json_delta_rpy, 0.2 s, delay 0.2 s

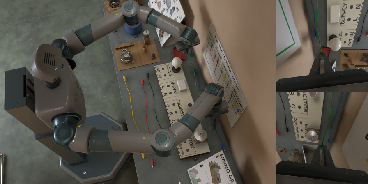R 775 -282 184, 2 -36 -93, 100 1 2, 14. L 769 218 187, 10 30 -95, -99 -9 -13, 14. Base. Camera 405 -684 1555, 2 45 -89, 98 -20 -8

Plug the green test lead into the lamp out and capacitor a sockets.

{"right": {"position": {"x": -12.0, "y": 11.4, "z": 5.9}, "rotation": {"roll": 6.4, "pitch": -0.8, "yaw": -4.1}, "grip": 0.00}, "left": {"position": {"x": -12.5, "y": 2.7, "z": 6.1}, "rotation": {"roll": -6.3, "pitch": -1.5, "yaw": 4.2}, "grip": 0.00}}
